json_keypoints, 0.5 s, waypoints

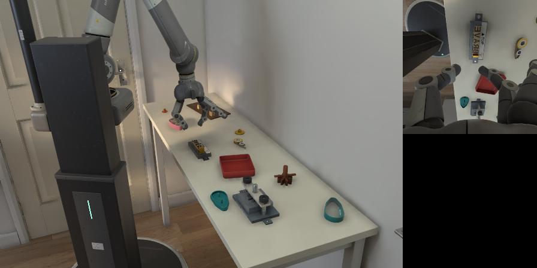R 144 -332 154, 3 -5 -100, 48 -88 6, 40, tips 0 -33 176, 30 124 157, 0 30 178, -30 125 157. Base. Camera -1171 -641 749, 88 19 -43, 18 -98 -5
{"arm": {"points": [140.0, -326.2, 274.1, 129.2, -305.9, 152.6, 157.9, -358.2, 156.0], "thumb": [0.0, -32.7, 176.0], "index": [30.3, 124.4, 157.0], "middle": [0.0, 30.4, 177.9], "ring": [-30.3, 124.8, 156.9]}, "base": [0.0, 0.0, 0.000]}

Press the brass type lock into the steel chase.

{"done": true}
